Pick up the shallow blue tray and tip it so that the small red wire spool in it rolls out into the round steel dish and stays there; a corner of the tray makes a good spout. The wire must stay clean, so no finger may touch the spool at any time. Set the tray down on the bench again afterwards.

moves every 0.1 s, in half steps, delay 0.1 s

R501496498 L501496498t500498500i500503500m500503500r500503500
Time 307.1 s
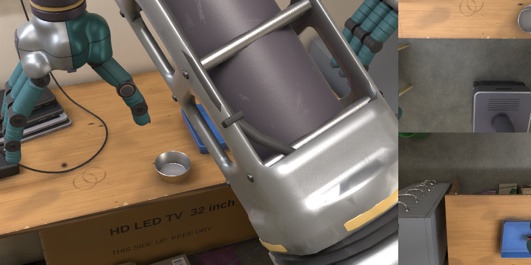C540 R610662506500600499406500467201t500381732i537616735m500616735r463616735e647516416 L450660443500600500595500533201t500620732i537383734m500383734r463383734e480511353

Lt500508495
Lt500487505i500513504m500513504r500513504
Lt500481507i500513504m500513504r500513504
Lt500481508i500513504m500513504r500513504
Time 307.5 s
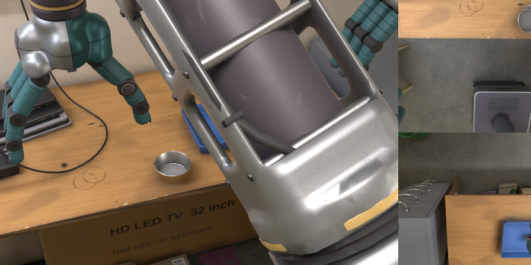C540 R610662506500600499406500467201t500381732i537616735m500616735r463616735e647516416 L450660443500600500595500533198t500617732i537391736m500391736r463391736e480511354

Lt500481506i500513503m500513503r500513503
Lt500480505i500513503m500513503r500513503
Lt500480505i500513503m500513503r500513503
Lt500481504i500513502m500513502r500513502
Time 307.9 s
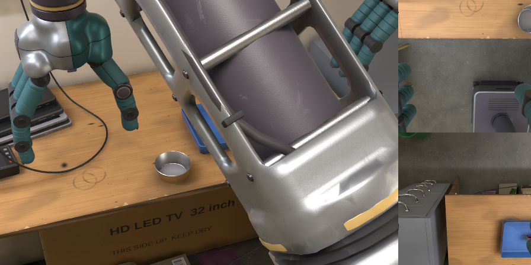C540 R610662506500600499406500467201t500381732i537616735m500616735r463616735e647516416 L450660443500600500595500533153t500590741i537409741m500409741r463409741e480511354

Lt500485502i500513502m500513502r500513502
Li500513501m500513501r500513501
Lt500492500i500513501m500513501r500513501
Lt500493500i500513501m500513501r500513501
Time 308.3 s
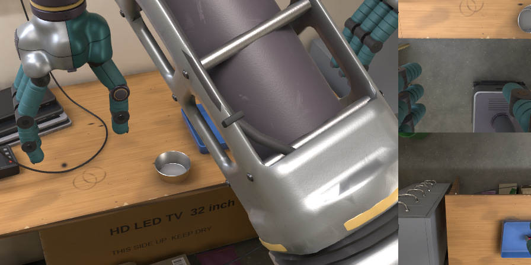C540 R610662506500600499406500467201t500381732i537616735m500616735r463616735e647516416 L450660443500600500595500533123t500576743i537425743m500425743r463425743e480511354

Lt500493499i500513500m500513500r500513500
Lt500492499i500513500m500513500r500513500
Lt500492499i500513500m500513500r500513500
L502494494t500491498i500513499m500513499r500513499
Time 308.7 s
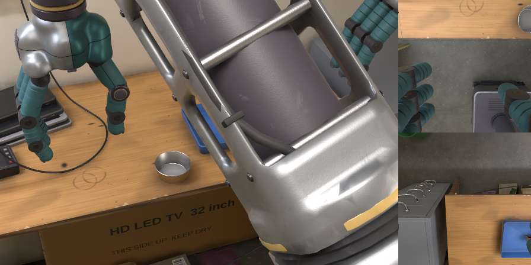C540 R610662506500600499406500467201t500381732i537616735m500616735r463616735e647516416 L450660443500600500595500533102t500568742i537438743m500438743r463438743e480511354

Lt500491499i500511499m500511499r500511499
Lt500491499i500508499m500508499r500508499
Lt500491498i500507499m500507499r500507499
Lt500492497i500505498m500505498r500505498
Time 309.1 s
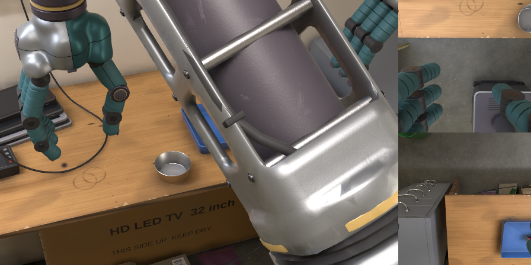C540 R610662506500600499406500467201t500381732i537616735m500616735r463616735e647516416 L451660442500600500595500533077t500557741i537452742m500452742r463452742e480510353

L503496500t500493497i500504498m500504498r500504498
L515500510502508501500t500493497i500503498m500503498r500503498
L530504524502516504500t500492497i500504498m500504498r500504498
L548510539501526506500t500492497i500504498m500504498r500504498
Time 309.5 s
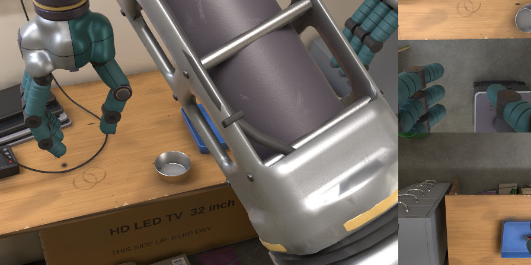C540 R610661506500600499406500467201t500381732i537616735m500616735r463616735e647516416 L453661445500600501596500527062t500548737i537457739m500457739r463457739e481511355

L563512550503532507500t500492496i500504498m500504498r500504498
R501498498 L567516555503534507500t500492496i500504498m500504498r500504498
L567518555504536508500t500493497i500504498m500504498r500504498
L568520553504536508500t500496498i500504498m500504498r500504498
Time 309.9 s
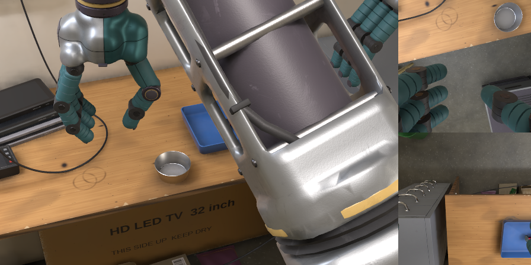C540 R610662506500600499406500467201t500381732i537616735m500616735r463616735e647516416 L466665457495600503600505502048t500538733i537462737m500462737r463462737e487514363

L568520553505536506500i500504498m500504498r500504498
L567520555505536506500e523530541
R500496497 L564522555505534506500e521534542
L565524554505534506500
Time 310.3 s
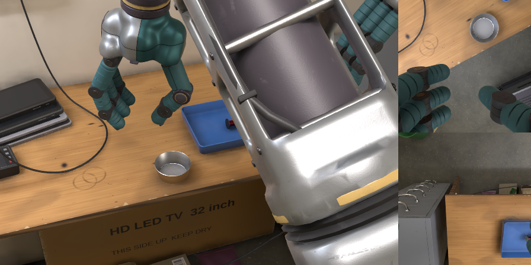C540 R610662506500600499406500467201t500381732i537616735m500616735r463616735e647516416 L479669468492600506597509479042t500537732i537466735m500466735r463466735e491517369

L565526554505536506500
L565528554505536506500
L565528554505534506500
L563530552505534506500
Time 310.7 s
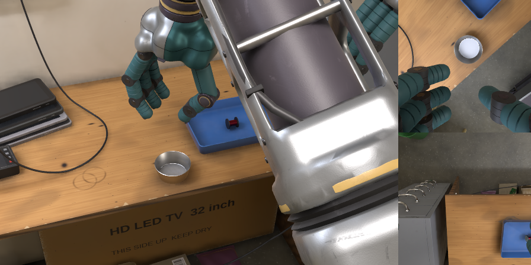C540 R610662506500600499406500467201t500381732i537616735m500616735r463616735e647516416 L493676480490599510588514454042t500536732i537466735m500466735r463466735e498524378

L565532554508536506500
L563534552508536506500
L563534552507536505500e525552537
L562534554505536506500e525558537
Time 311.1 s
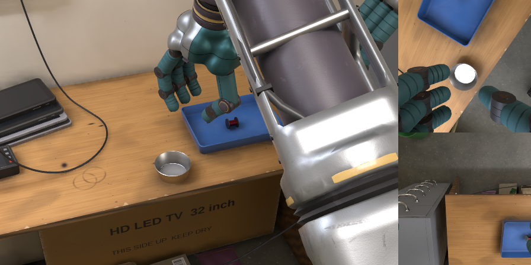C540 R610662506500600499406500467201t500381732i537616735m500616735r463616735e647516416 L509685494489598516569519430042t500536732i537466735m500466735r463466735e506534388

L562536554507534507500e528560537
L562540554508534506500e531562536
L561540553508534506500
L554536548507532505500
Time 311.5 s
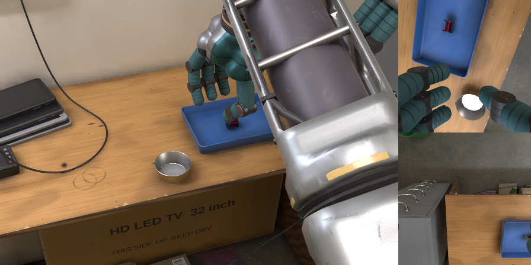C540 R610662506500600499406500467201t500381732i537616735m500616735r463616735e647516416 L521692505489597520550523417042t500536732i537466735m500466735r463466735e511544394

L550530540507528505500
L535522530508520503500
L522514521506514502500
L509504509
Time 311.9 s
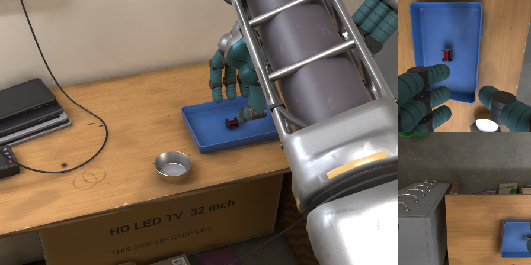C540 R610662506500600499406500467201t500381732i537616735m500616735r463616735e647516416 L531700514490597524532526409042t500536732i537466735m500466735r463466735e518555399

L502498501
hold
hold
hold
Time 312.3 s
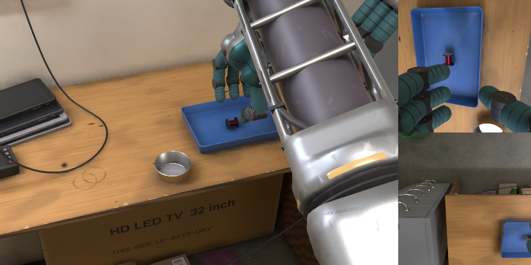C540 R610662506500600499406500467201t500381732i537616735m500616735r463616735e647516416 L532700514491596525532527409042t500536732i537466735m500466735r463466735e518555399

hold
L497496498
L495496497
hold
L497496498
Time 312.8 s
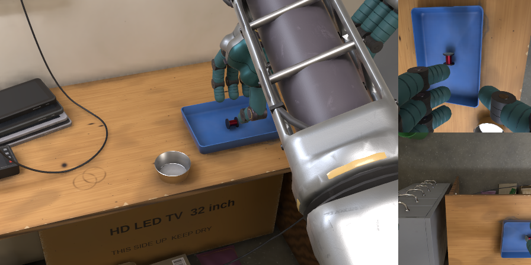C540 R610662506500600499406500467201t500381732i537616735m500616735r463616735e647516416 L531700514491596526532527409042t500536732i537466735m500466735r463466735e518555399

hold
hold
L503520495t500495500i500506500m500506500r500506500
L506548495
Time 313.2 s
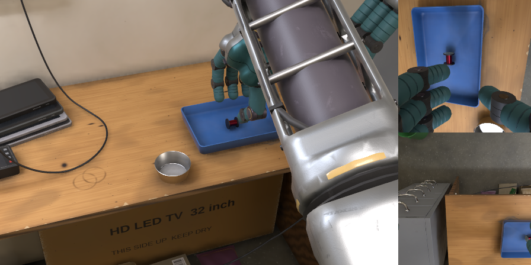C540 R610662506500600499406500467201t500381732i537616735m500616735r463616735e647516416 L531701514491596525532527409041t500536732i537467735m500467735r463467735e518556400

L509574494t500495500i500506500m500506500r500506500
L509580494t500495500i500506500m500506500r500506500
R500496497 L507576493t500495500i500506500m500506500r500506500
L505564493t500495500i500506500m500506500r500506500
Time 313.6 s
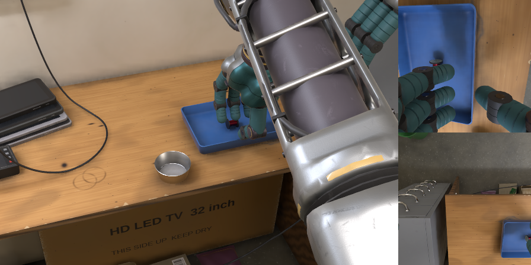C540 R610662506500600499406500467201t500381732i537616735m500616735r463616735e647516416 L533719514491597524532526409026t500530732i537475735m500475735r463475735e521568403

L501546496t500495500i500506500m500506500r500506500e503550507
L498534496t500495500i500506500m500506500r500506500
L497518498t500495500i500506500m500506500r500506500
L500510497t500495500i500506500m500506500r500506500
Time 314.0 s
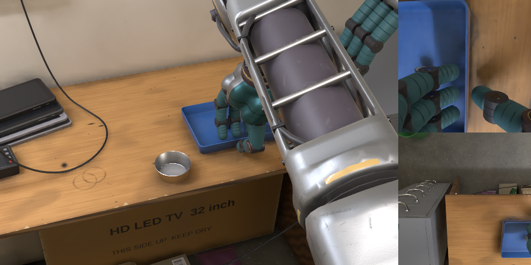C540 R611662506500600499406500467201t500381732i537616735m500616735r463616735e647516416 L533727514491596525532527409015t500525732i537481735m500481735r463481735e522574404

L500504497t500495500i500506500m500506500r500506500
L500502497t500495500i500506499m500506499r500506499
L500500497t500495500i500506499m500506499r500506499
L500498497t500495500
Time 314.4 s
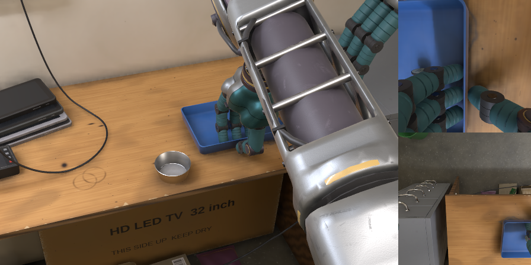C540 R611662506500600499406500467201t500381732i537616735m500616735r463616735e647516416 L533729514491596525532527409002t500519732i537488735m500488735r463488735e522576404

Lt500499500i500503500m500503500r500503500
Lt500494497i500503499m500503499r500503499
Lt500486494i500506497m500506497r500506497
Lt500480490i500509495m500509495r500509495
Lt500481491r500509496
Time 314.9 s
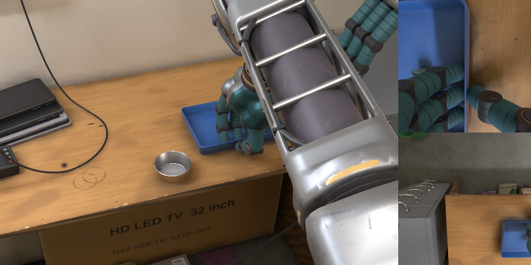C540 R611662506500600499406500467201t500381732i537616735m500616735r463616735e647516416 L533729514491596525532527409000t500516731i537490734m500490734r463490734e522576404

Li500510496m500510496r500510496
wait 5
L500482497
L500466497
L500444497
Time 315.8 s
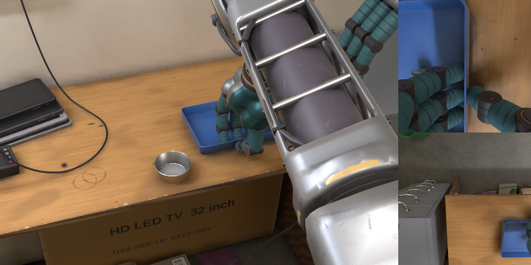C540 R611662506500600499406500467201t500381732i537616735m500616735r463616735e647516416 L533727514491596526532527409000t500516731i537490734m500490734r463490734e522573404

L501428496501500498500
L496410492499498492500
L492402484496494485500
L481410474495490477500
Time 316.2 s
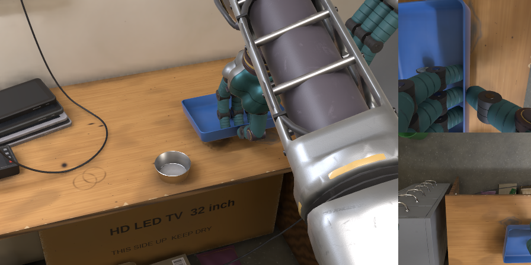C540 R611662506500600499406500467201t500381732i537616735m500616735r463616735e647516416 L533712513494596526534527410000t500516731i537490734m500490734r463490734e516559400

L480428466493488468500e398486464
L475444463494486464500
R497496498 L475454460495486462500
L477456459497486463500
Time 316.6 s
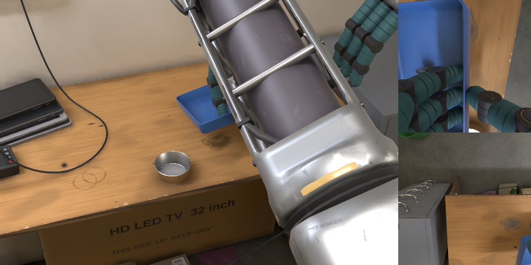C540 R611662506500600499406500467201t500381732i537616735m500616735r463616735e647516416 L530698506512596524547516413000t500516731i537490734m500490734r463490734e495553391

R500496497 L477458459497486463500
R501496496 L477462459498488462500
L476466458499488463500
L476468458501486464500
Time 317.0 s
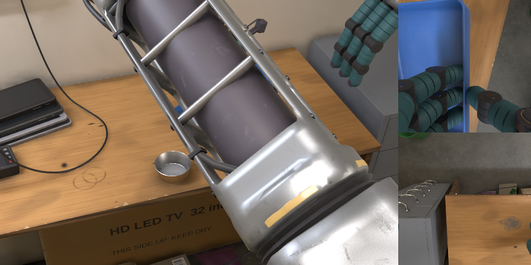C540 R611662506500600499406500467201t500381732i537616735m500616735r463616735e647517416 L526690499530592525557504418000t500516731i537490734m500490734r463490734e480553382

L479468458502486462500
L479472458502486462500
L476476458502488462500
L477482459505488462500
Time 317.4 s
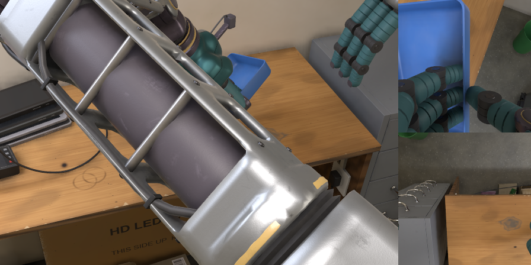C540 R610662506500600499406500467201t500381732i537616735m500616735r463616735e647516416 L522684490548582531565491425000t500516731i537490734m500490734r463490734e461556367

L479488458505486462500e416588421
L480492456507486463500e422602420
L480496459507486463500e431606417
L482500463509488467500e444604421
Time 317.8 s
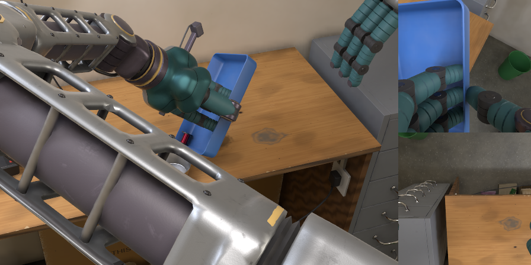C540 R610662506500600499406500467201t500381732i537616735m500616735r463616735e647517416 L518681481564565540569475432000t500516731i537490734m500490734r463491734e441573346

L486500468509490470500e459594434
L489498475506492477500e473576449
L494498481504494483500e482562463
L499496492
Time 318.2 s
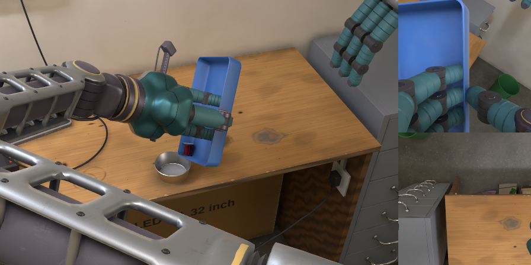C540 R610662506500600499406500467201t500381732i537616735m500616735r463616735e647517416 L515681476570553548569467435000t500516731i537490734m500490734r463491734e435584335

hold
hold
hold
L501496498501500498500
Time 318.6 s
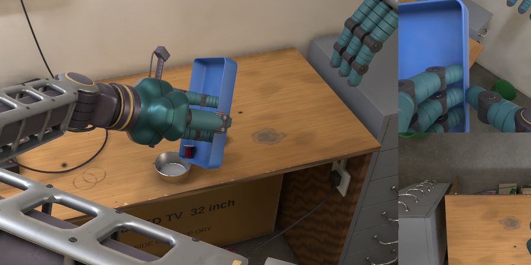C540 R610662506500600499406500467201t500381732i537616735m500616735r463616735e647517416 L515681475572549549568465436000t500516731i537490734m500490734r463491734e434588333

hold
L495496497502498497500
L488496496505496489500
L477500494507496480500
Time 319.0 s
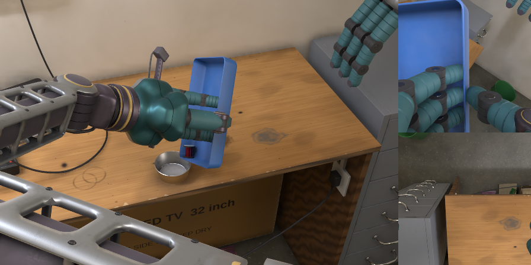C540 R610662506500600499406500467201t500381732i537616735m500616735r463616735e647517416 L514681475572547550568464436000t500516731i537490734m500490734r463491734e433592330

R500496497 L469504492511494474500
L466502493514492470500t500483493i500512495r500509497
L465502490515492469500
L469502488514494470500
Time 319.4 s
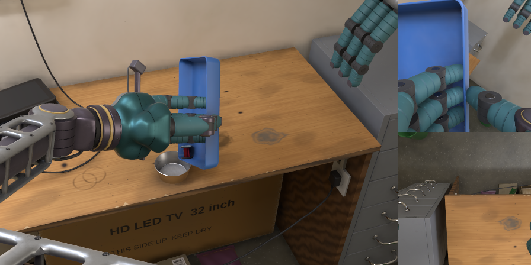C540 R610662506500600499406500467201t500381732i537616735m500616735r463616735e647517416 L508681474577533555564457436000t500516731i537490734m500490734r463491734e432607324

L472502487511494474500
R503498500 L476502488510494475500
L479502488510496475500
L481502489511496478500
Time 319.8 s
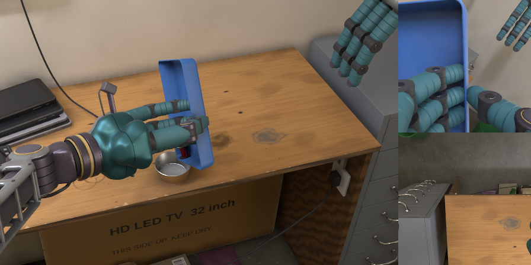C540 R610662506500600499406500467201t500381732i537616735m500616735r463616735e647517416 L501681472579513560558450435000t500516731i537490734m500491734r463492734e435626316

L481504489511496478500
L484504488511496478500
L485506490511496481500
L487504491509498484500
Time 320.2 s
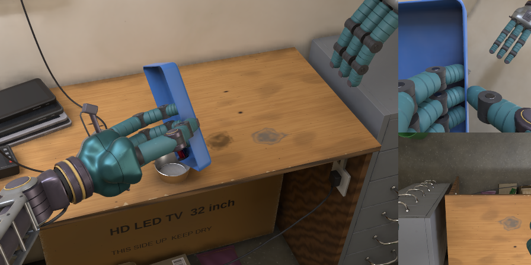C540 R610662506500600499406500467201t500381732i537616735m500616735r463616735e647517416 L496682469578494562550446432000t500516731i537490734m500491734r463492734e441643313

L491502491505498489500
L497500493505498493500
hold
hold
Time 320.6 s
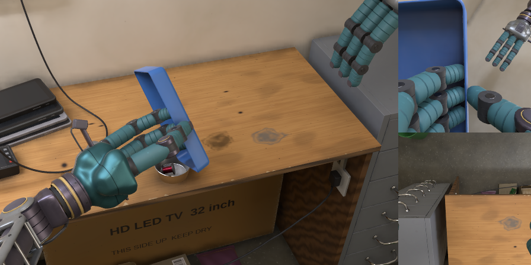C540 R610662506500600499406500467201t500381732i537616735m500616735r463616735e647517416 L494683468576486563547445431000t500516731i537490734m500491734r463492734e444648313

hold
hold
hold
L503496500
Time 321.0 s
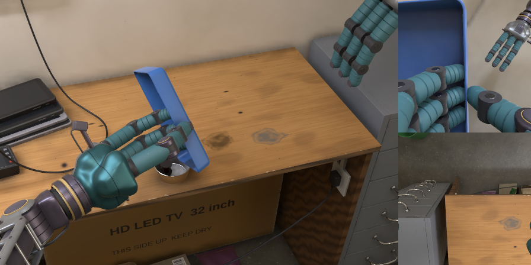C540 R610662506500600499406500467201t500381732i537616735m500616735r463616735e647517416 L494683468576486563547445431000t500516731i537490734m500491734r463492734e444647313

L504496501e509510509
L506496499
hold
hold
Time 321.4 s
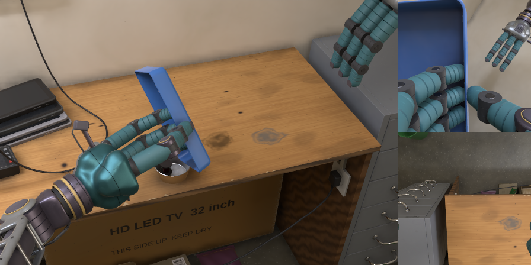C540 R610662506500600499406500467201t500381732i537616735m500616735r463616735e647517416 L495683468576486563547445431000t500516731i537490734m500491734r463492734e445648313

L507492505498502506500
L512486514494506515500
R501496498 L520476524490510525500
L522474528485512531500
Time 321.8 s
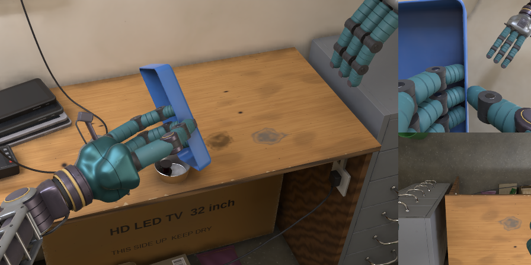C540 R610662506500600499406500467201t500381732i537616735m500616735r463616735e647517416 L497682471580496560549447431000t500516731i537490734m500491734r463492734e441640317

L525472530484514536500
L527472531486514537500
L527474531489514536500
L528480532489512536500
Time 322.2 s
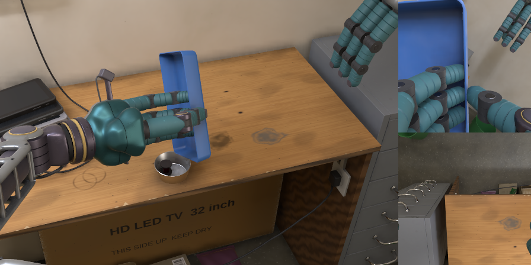C540 R610662506500600499406500467201t500381732i537616735m500616735r463616735e647517416 L502679477583519552554452431000t500516731i537490734m500491734r463492734e437622326

L530484531491512537500
L530488531491512537500
L528492532492512539500e532408582
L528498532492512539500e541416583
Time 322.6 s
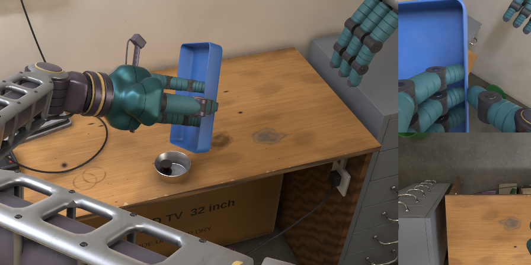C540 R610662506500600499406500467201t500381732i537616735m500616735r463616735e647517416 L509678485579546541559463429000t500516731i537490734m500491734r463492734e440595345

L530502531492514539500e551420583
L531508529494512540500e555428581
L531508532497512539500
L531510532497512539500
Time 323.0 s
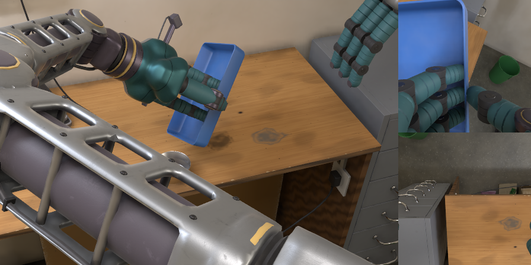C540 R610661506500600499406500467201t500381732i537616735m500616735r463616735e647517416 L514681492567568531560475424000t500516731i537490734m500491734r463492734e451579361

L531518529498512540500
L531520532500512542500
L532524530500512542500
L532524530501510540500
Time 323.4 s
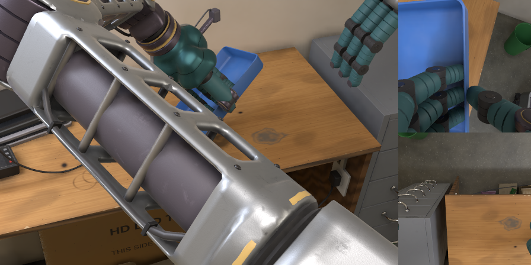C540 R610662506500600499406500467201t500381732i537616735m500616735r463616735e647517416 L521687499548584523557490418000t500516731i537490734m500491734r463491734e466568376

L531528529503510541500
L532532528503512541500
L535536527504512540500
L532540528507512539500e598498555
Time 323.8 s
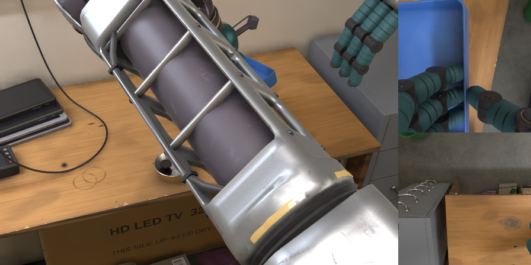C540 R610662506500600499406500467201t500381732i537616735m500616735r463616735e647517416 L526694505529594520551503414000t500516731i537490734m500491734r463491734e481563385

L532546528508512540500
L531554525508512540500
L531566522509512539500
L524580517509510536500
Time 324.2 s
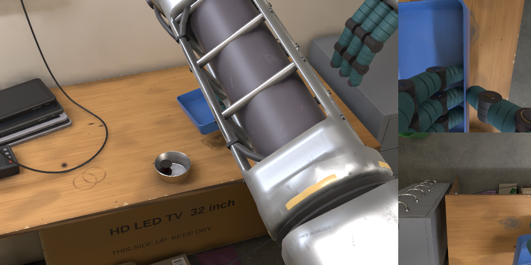C540 R611662506500600499406500467201t500381732i537616735m500616735r463616735e647517416 L531705512505597522539519410000t500516731i537490734m500491734r463491735e501563396

L516586509507508525500
L506578502505504513500
L498562496
R496494495 L497548493
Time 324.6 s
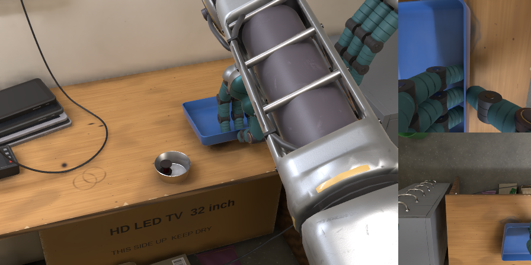C540 R610662506500600499406500467201t500381732i537616735m500616735r463616735e647517416 L534724514491597524532526409000t500516731i537491734m500491734r463491735e519574403

R498496496 L497532493504500501500
L500520493e499530504
hold
R500496497 L498500496
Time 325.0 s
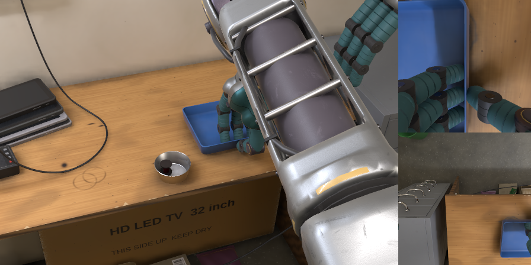C540 R611662506500600499406500467201t500381732i537616735m500616735r463616735e647517416 L534729514491596526532527409000t500516731i537491734m500491734r463491735e520578404

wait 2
Lt500487494i500508496m500507497r500507496
L498496496t500495498i500503499m500502499r500502499
Lt500501500i500499500m500499500r500499500
L498494496t500501500i500499500m500499500r500499500
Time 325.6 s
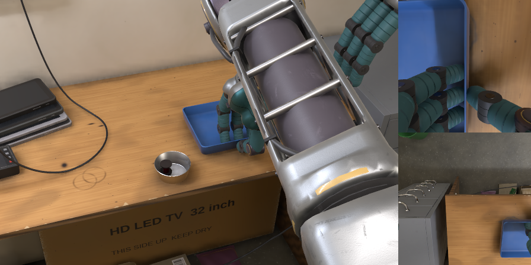C540 R611662506500600499406500467201t500381732i537616735m500616735r463616735e647517416 L534729514491596526532528409000t500516731i537490734m500490734r463490734e519577403

L500490497t500502500i500498500m500498500r500498500
L500484497t500502500i500498500m500498500r500498500
L500472497t500506500i500493500m500493500r500493500
L500460497t500512500i500487500m500487500r500487500
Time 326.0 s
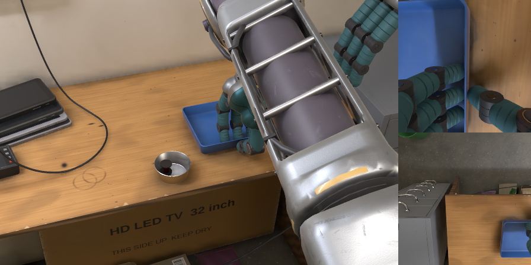C540 R611662506500600499406500467201t500381732i537616735m500616735r463616735e647517416 L534727514491596526532528409002t500519732i537488734m500488734r463488735e519576403

L498438496t500516500i500483500m500483500r500483500
L497418493t500518500i500481500m500481500r500482500
L495406487i500485500m500485500r500485500
L491402481t500507500
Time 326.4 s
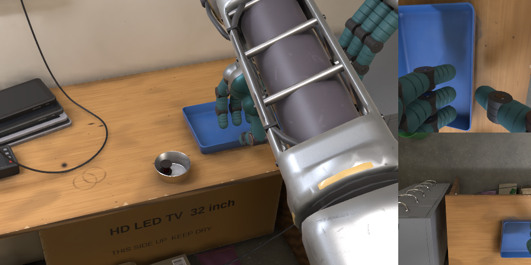C540 R611662506500600499406500467201t500381732i537616735m500616735r463616735e647517416 L533713513491596527531529410039t500536732i537469734m500469734r463469735e517561400

L486408475e471448479
L482418470e469454478
L483440473
L490458480
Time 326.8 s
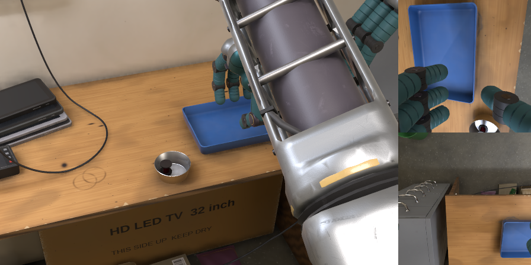C540 R611662506500600499406500467201t500381732i537616735m500616735r463616735e647517416 L530695508491596528531529410050t500540732i537463734m500462734r463462735e512546394

L495480487
hold
hold
hold
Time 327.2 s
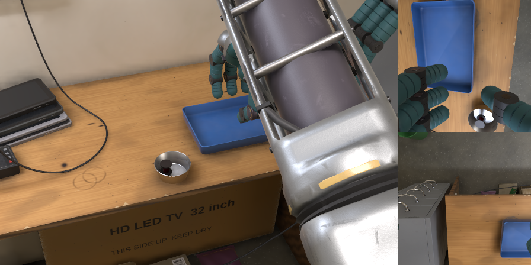C540 R611662506500600499406500467201t500381732i537616735m500616735r463616735e647517416 L529692506491596527531528409050t500540732i537462734m500462734r463462735e511545393

hold
hold
L498496496
L496496495
hold
